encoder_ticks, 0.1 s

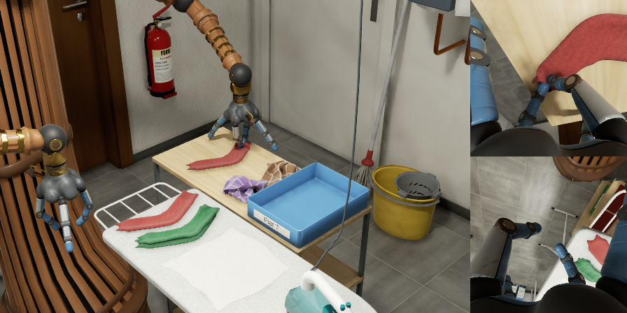R joints 81 73 -128 132 51 -76 17, 395 -318 974, 0 0 -100, 70 71 0, 46, tips 0 -33 179, 146 0 158, 0 33 179, -146 0 157. L joints 78 68 -120 97 62 -65 127, 534 473 879, 0 0 -100, 10 -99 0, 0, tips 0 8 179, 134 0 168, 0 -10 178, -132 0 168. Torso joints 559. Base. Camera 1616 -1398 2124, -44 74 -52, 87 50 -2
2970,2879,591,3553,2624,1184,2238,46,0,-33,179,146,0,158,0,33,179,-146,0,157,2940,2823,682,3157,2749,1303,3497,0,0,8,179,134,0,168,0,-10,178,-132,0,168,559,0,0,2048

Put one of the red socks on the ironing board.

2969,2879,592,3553,2624,1183,2239,45,0,-33,179,146,0,157,0,33,179,-146,0,157,2938,2821,680,3153,2747,1304,3497,0,0,-17,162,126,0,173,0,24,153,-124,0,173,558,0,0,2048
